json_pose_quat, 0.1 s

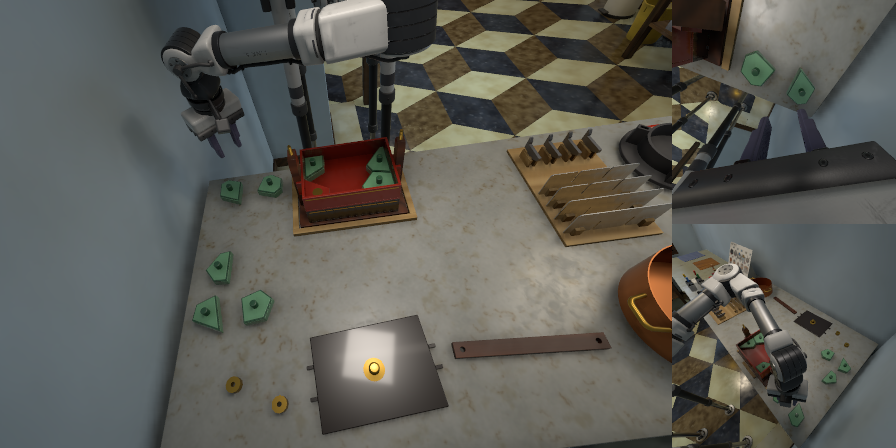R 504 -302 162, -11 -9 -99, 62 -78 0, 38. Base. Camera 1078 -57 623, -56 -2 -83, 9 99 -9
{"arm": {"position": [0.504, -0.302, 0.162], "rotation": [0.022, 0.941, 0.330, -0.067], "gripper": 0.038}, "base": [0.000, 0.000, 0.000]}

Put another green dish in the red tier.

{"arm": {"position": [0.509, -0.340, 0.128], "rotation": [0.026, 0.948, 0.310, -0.067]}}
